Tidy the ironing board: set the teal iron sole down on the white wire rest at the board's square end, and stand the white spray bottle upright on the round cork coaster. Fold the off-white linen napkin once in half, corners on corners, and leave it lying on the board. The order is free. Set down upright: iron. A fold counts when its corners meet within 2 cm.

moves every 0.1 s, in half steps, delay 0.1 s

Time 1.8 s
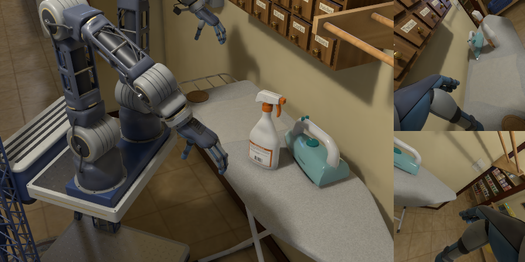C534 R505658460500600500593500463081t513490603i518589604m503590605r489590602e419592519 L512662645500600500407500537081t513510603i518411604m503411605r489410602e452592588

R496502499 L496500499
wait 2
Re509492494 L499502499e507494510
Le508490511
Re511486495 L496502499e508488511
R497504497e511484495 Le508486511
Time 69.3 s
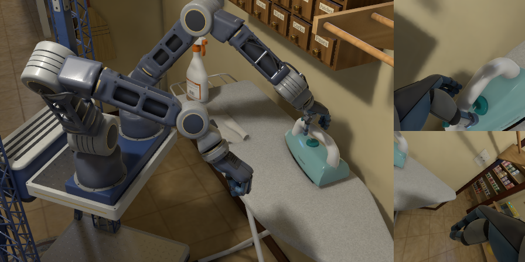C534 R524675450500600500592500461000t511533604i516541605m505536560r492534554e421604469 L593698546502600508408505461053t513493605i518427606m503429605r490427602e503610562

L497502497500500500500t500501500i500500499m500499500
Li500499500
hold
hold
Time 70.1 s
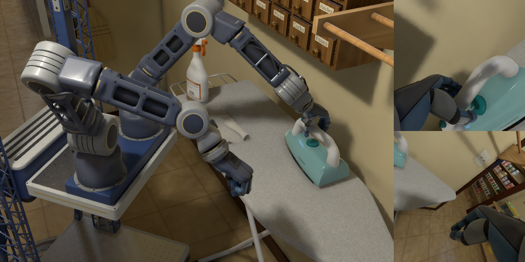C534 R524674450500600500592500461000t511533604i516541605m505536560r492534554e421604469 L593699546502600508408505461046t513491605i518431606m503433605r490432602e503610562

Lt500497500i500505500m500505500r500505500
Lt500497500i500505500m500505500r500505500
Lt500496500i500506500m500505500r500505500
Lt500495500i500506500m500505500r500505500
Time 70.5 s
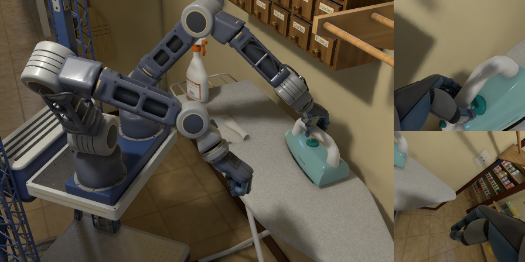C534 R524674450500600500592500461000t511533604i516541605m505536560r492534554e421604469 L593699546502600508408505461037t513487605i518437606m503439605r490437602e503610562

Li500506500m500505500r500505500
Lt500495500i500506500m500505500r500505500
Lt500495500i500506500m500505500r500505500
Lt500494500i500506500m500505500r500505500
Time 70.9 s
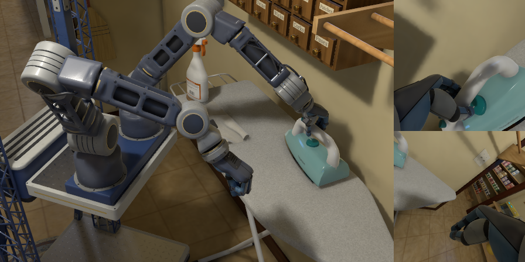C534 R524674450500600500592500461000t511533604i516541605m505536560r492534554e421604469 L593699546502600508408505461025t513483605i517445606m504445605r490444602e503610562

Lt500499500i500506500m500505500r500505500
Lm500501500r500501500
Lt501487497i500506498m500503499r500502499
L496500499t502474492i499511495m500505497r500504499
Lt503465486i499517492m500509495r500505498
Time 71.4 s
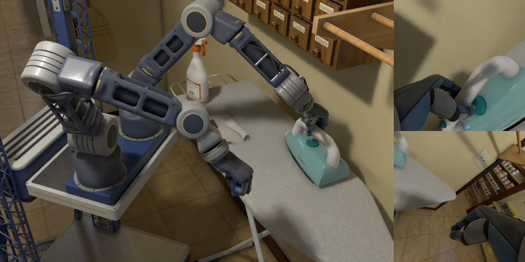C534 R524675450500600500592500461000t511533604i516541605m505536560r492534554e421604469 L594699546502600508408505461021t513481605i518448606m503447606r490446602e503610562

Lt503467487m500509496
L497496500i500517493r501506498
L497488500r501505498
L496476499
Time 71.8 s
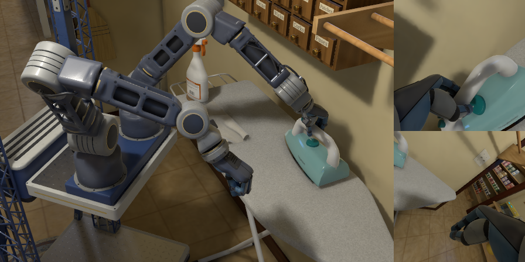C534 R524674450500600500592500461000t511533604i516541605m505536560r492534554e421604469 L593699546502600509408505461019t513479604i518449605m503447605r490446602e503610562

L494462497
L490454496
L486448494
L487454493
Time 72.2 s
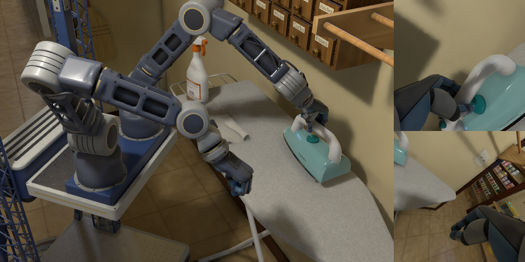C534 R524674450500600500592500461000t511533604i516541605m505536560r492534554e421604469 L592691545502600509408505461019t515479605i519448605m503447605r490446602e499607564

L490468496
hold
hold
hold
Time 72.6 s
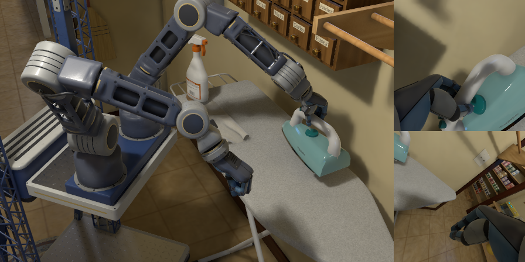C534 R524674450500600500592500461000t511533604i516541605m505536560r492534554e421604469 L591688545502600509408505461019t515479605i519448605m503447605r490446602e498606564

Lt500469487i497518492m501509496r500504499
hold
hold
hold
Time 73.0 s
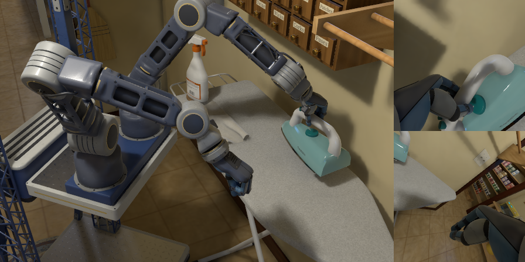C534 R524674450500600500592500461000t511533604i516541605m505536560r492534554e421604469 L591688545502600508408506461018t514478604i514448605m503447605r490447602e498606564

hold
hold
hold
Lt499470488i503520492
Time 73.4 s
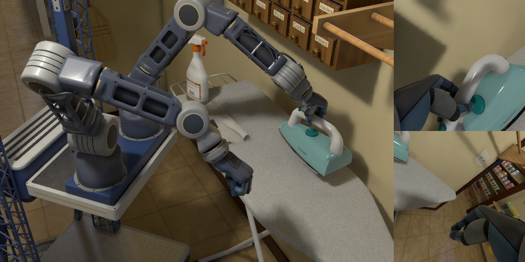C534 R524674450500600500592500461000t511533604i516541605m505536560r492534554e421604469 L591688545502600508408505461018t514478604i514448605m503447605r490447602e498606564

hold
hold
hold
hold
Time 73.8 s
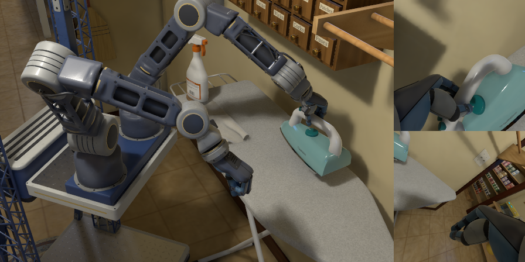C534 R524674450500600500592500461000t511533604i516541605m505536560r492534554e421604469 L591688545502600508408505461018t513478604i516448605m504447605r490446602e498606564

hold
hold
hold
hold
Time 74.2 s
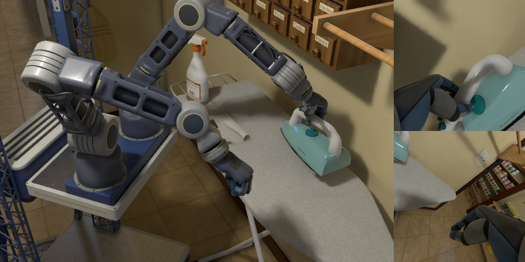C534 R524675450500600500592500461000t511533604i516541605m505536560r492534554e421604469 L591688545502600508408506461018t513478604i516448605m504447605r490446602e498606564

hold
Ri500502500
hold
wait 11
L490492513
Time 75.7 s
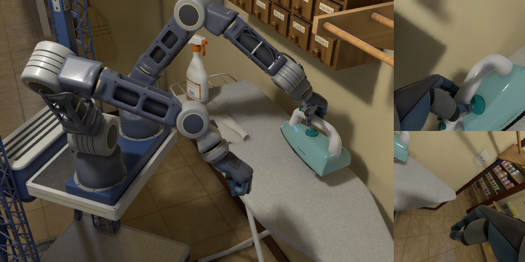C534 R524675450500600500592500461000t511533604i516541605m505536560r492534554e421604469 L591688545502600508408506461018t513478604i516448605m504447605r490446602e498606564

L481492532500498500500
L469492560500494500500t499470488i501519492m500510496
L460492583501492501500
L455490594500492500500
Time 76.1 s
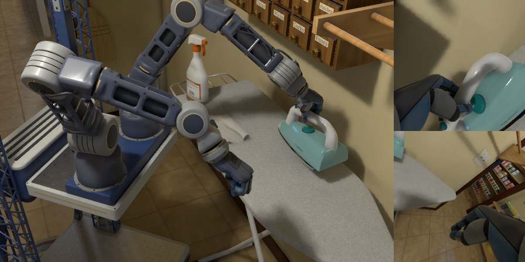C534 R524675450500600500592500461000t511533604i516541605m505536560r492534554e421604469 L586688557502600509409505458018t513478604i517448605m503447605r490446602e492602569

L453490598500492500500
L452492600500490500500
L453492598500490500500
L453490598500492500500
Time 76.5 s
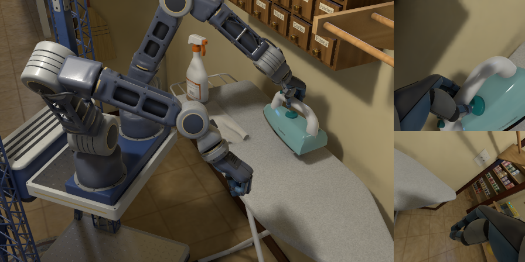C534 R524675450500600500592500461000t511533604i516541605m505536560r492534554e421604469 L577688576502600508412505453018t511479604i517448605m503447605r490445602e483596575

L452490600501492501500
L452492600501490501500
L452492600500490500500
L452492600500492500500
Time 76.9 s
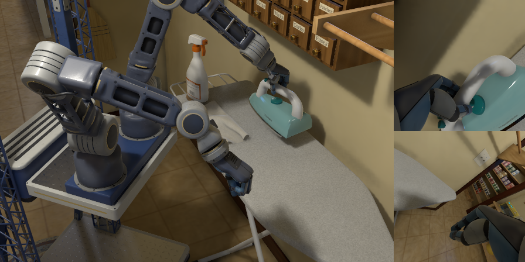C534 R524675450500600500592500461000t511533604i516541605m505536560r492534554e421604469 L568687598501600509415505447018t511479604i517448605m503447605r490445602e476593581

L452492600500492500500
L453492598500490500500
L452492597501490499500t502470488i499517493r500506498
L452492597503492500500
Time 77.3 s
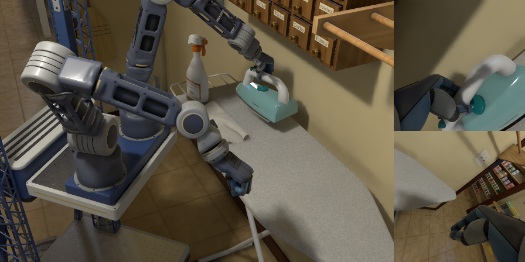C534 R524675450500600500592500461000t511533604i516541605m505536560r492534554e421604469 L558687620500600508419505441018t511479604i517448605m503447605r490445602e471592585

L452492600501492501500
L452492600500490500500i501519492m501510495
L453492598500490500500
L452492597500490500500
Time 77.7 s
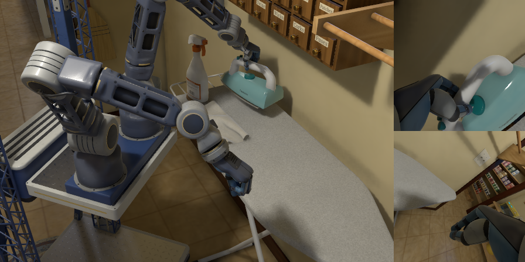C534 R524675450500600500592500461000t511533604i516541605m505536560r492534554e421604469 L547686645499600509424505436018t512479604i515448605m503447605r489446602e469592591

L452492597500490500500
L449490597501488499500
L445488595501486499500e493508551
L440488594500484500500e492510549
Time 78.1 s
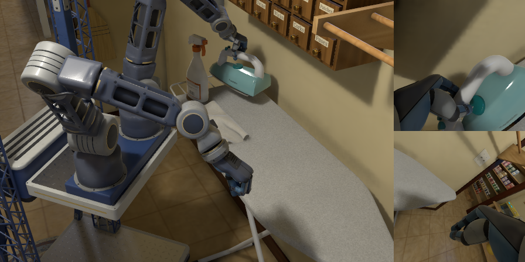C534 R524674450500600500592500461000t511533604i516541605m505536560r492534554e421604469 L538686663499600509429506430018t512479604i515448605m503447605r489446602e467593599

L436486592501480501500e494510545
L432486588501476501500e498512538
L428486586500472500500
L431488581500468500500
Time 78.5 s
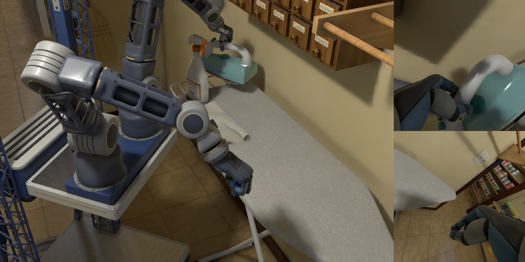C534 R524675450500600500592500461000t511533604i516541605m505536560r492534554e421604469 L525685683497600509441505419018t512479604i515448605m503447605r489446602e464595607

L432488574501466499500
L447492551501466499500
L460500528500464500500
L476508504500462500500
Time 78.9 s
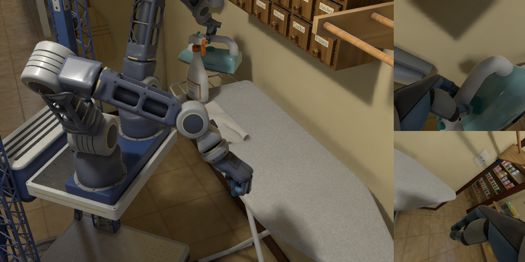C534 R524674450500600500592500461000t511533604i516541605m505536560r492534554e421604469 L512685697496600507466505406018t512479604i515448605m503448605r489446602e468596609

L485510490500462500500
L489512483501462501500
L489512483501462501500
L489512483500462500500
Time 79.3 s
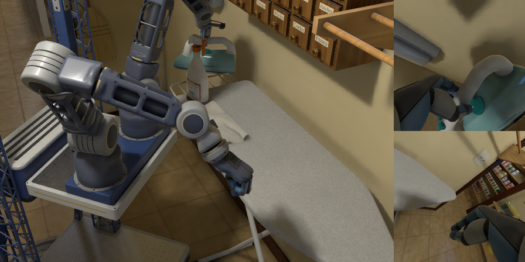C534 R524675450500600500592500461000t511533604i516541605m505536560r492534554e421604469 L510688695494600506491506401018t512479604i515448605m503448605r489446602e478598605

L488514484500460500500
L489512483500462500500
L489514483500464500500
L490516487500468500500
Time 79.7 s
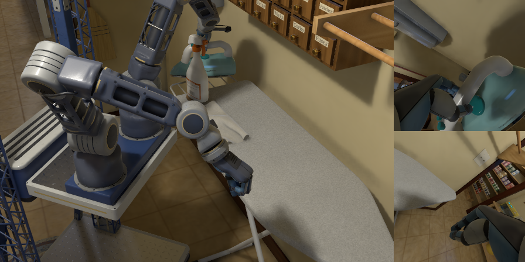C534 R524675450500600500592500461000t511533604i516541605m505536560r492534554e421604469 L508692692493600504519506402018t512479604i515448605m503448605r489446602e486600603

L494522491500474500500
L499526496500486500500
L504528499
L503524500
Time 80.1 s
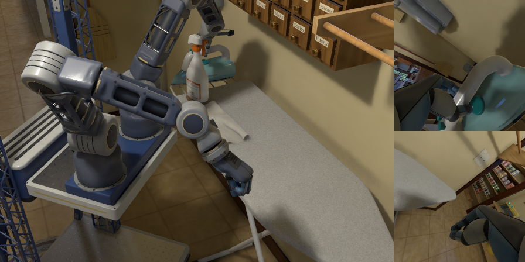C534 R524674450500600500592500461000t511533604i516541605m505536560r492534554e421604469 L507699691492600503534506406018t512479604i515448605m503448605r489447602e492604604

L500516500e517516514
L497510500500500500500e513512513
L496506499e513512510
L497502497e508508506
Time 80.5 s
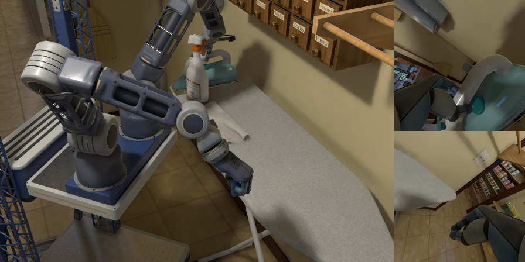C534 R524674450500600500592500461000t511533604i516541605m505536560r492534554e421604469 L508704691492600503534506406018t512479604i515448605m503448605r489447602e495606605

L497498497e506506506
Le506506506
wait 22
Lt500471489r500504499
hold
hold
hold
hold
hold
hold
hold
L497494497
hold
hold
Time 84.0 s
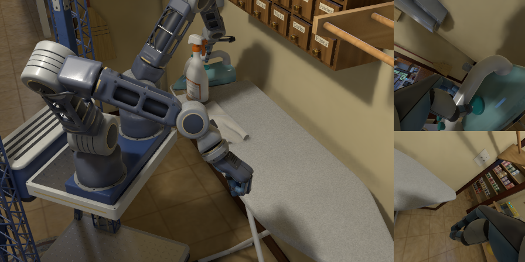C534 R524675450500600500592500461000t511533604i516541605m505536560r492534554e421604469 L508704691492600503534506406018t512479604i515448605m503448605r489447602e495606605

L497494500
L497494497
L497494497
hold
hold
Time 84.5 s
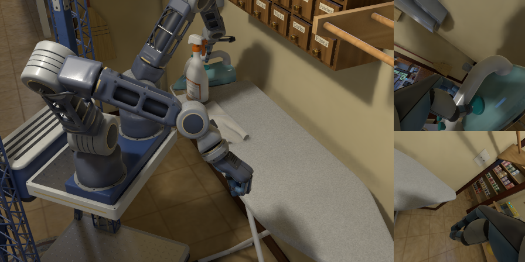C534 R524674450500600500592500461000t511533604i516541605m505536560r492534554e421604469 L508704691492600503534506406018t512479604i515448605m503448605r489446602e495606605

L497500500t499478493i501515494m500506497r500503499
Lt500494499i501504499m500502499r500501500
Lt500501500i500498500m500498500r500499500
Lt500503500i499496500m500496500r500496500
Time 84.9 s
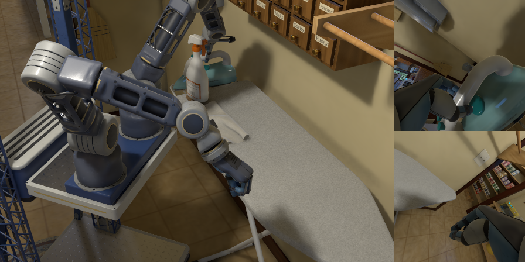C534 R524674450500600500592500461000t511533604i516541605m505536560r492534554e421604469 L508704691492600503534506406021t512481605i516448605m503447605r489446602e495606605

Lt500504500i499493500m500494500r500495500
Lt501516499i500480499m500483500r501487500
Lt501520499i502479500m500484501r501482500
Lt501513500i502485500m500485500
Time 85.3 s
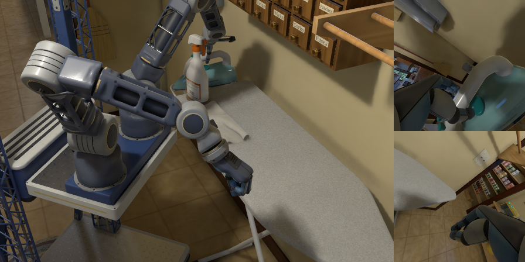C534 R524675450500600500592500461000t511533604i516541605m505536560r492534554e421604469 L508703691492600503534506406050t513494604i515430605m503432605r489434602e495606605

Lt500504500i502494500r500490500
hold
Lt500498500
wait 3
L496498499
L494488497
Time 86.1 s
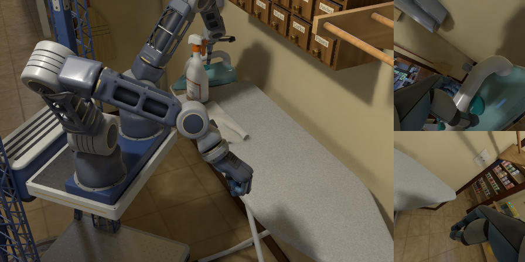C534 R524675450500600500592500461000t511533604i516541605m505536560r492534554e421604469 L508704691492600503534506406060t513497604i517424605m503425605r489424602e495606605

L493474496
L493460496
L489452497500502500500
L477446505500506500500
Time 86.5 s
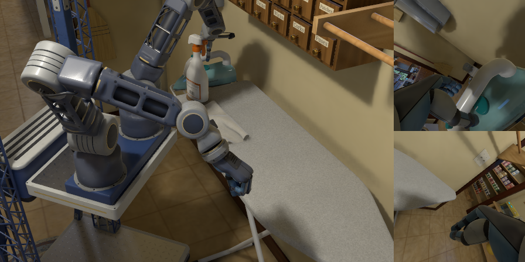C534 R524675450500600500592500461000t511533604i516541605m505536560r492534554e421604469 L507697691492600503534506406060t513497604i517424605m503425605r489424602e489602603

L464444518500510500500
L453442529500514500500
L444442534500518500500
L443444536500518500500
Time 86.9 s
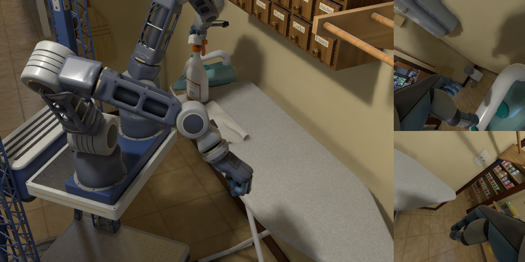C534 R524675450500600500592500461000t511533604i516541605m505536560r492534554e421604469 L500685695492600504525505403060t513497604i517424605m503425605r489424602e477597603

L450450532500516500500
L461462523500512500500
L473476515500508500500
L486490505
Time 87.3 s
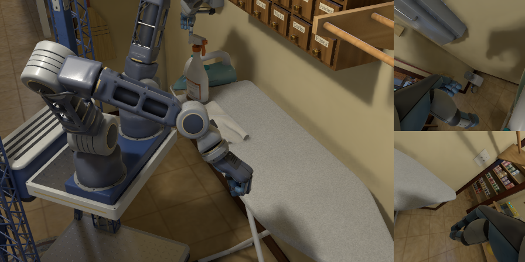C534 R524674450500600500592500461000t511533604i516541605m505536560r492534554e421604469 L490675702492600504515505401060t513497604i517424605m503425605r489424602e470595603

hold
hold
L497500500
hold
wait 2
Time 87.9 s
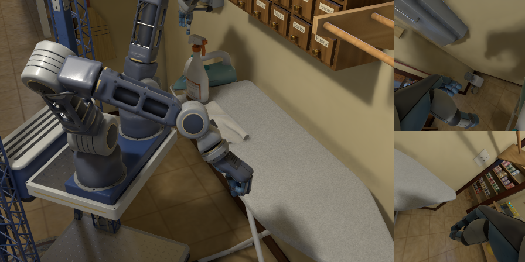C534 R524674450500600500592500461000t511533604i516541605m505536560r492534554e421604469 L490674702492600504514505401060t513497604i517424605m503425605r489424602e469595604

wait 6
Rt501502499i500503500
Rt501493500i499512502m500500501r500500501
Rt501482500i499522502m500500502
Rt501479500i498525501r500500502
Ri498520499r500500501
Rt500492499i498509498
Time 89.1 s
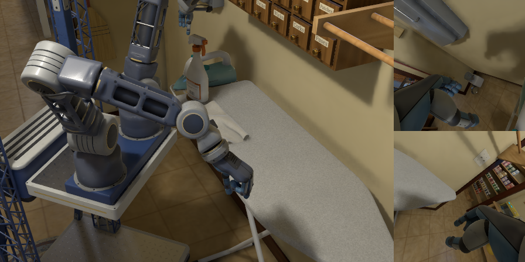C534 R524674450500600500592500461026t512513604i514567607m505536562r492534555e421604469 L490674702492600504514505401060t513497604i517424605m503425605r489424602e469595604

Rt500498500i499502499
Rt501500500
hold
hold
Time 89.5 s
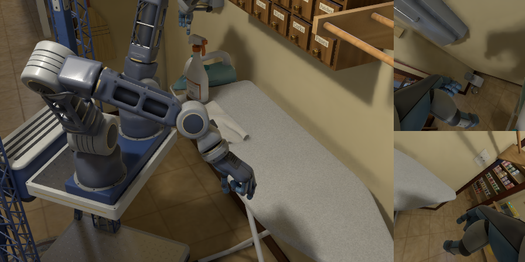C534 R524674450500600500592500461027t512512604i513567606m505536562r492534555e421604469 L490674702492600504514505401060t513497604i517424605m503425605r489424602e469595604

Rt501501500i500499499
Rt500501500
R496500499i500499500
hold
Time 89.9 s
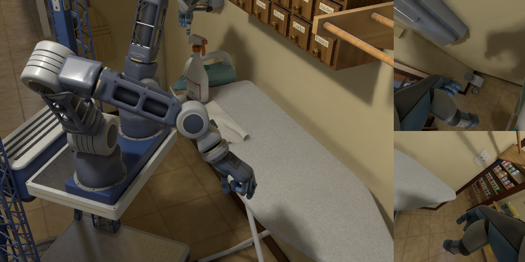C534 R524674450500600500592500461026t513513604i513566605m505536562r492534555e421604469 L490674702492600504514505401060t513497604i517424605m503425605r489424602e469595604

hold
hold
hold
hold
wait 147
done
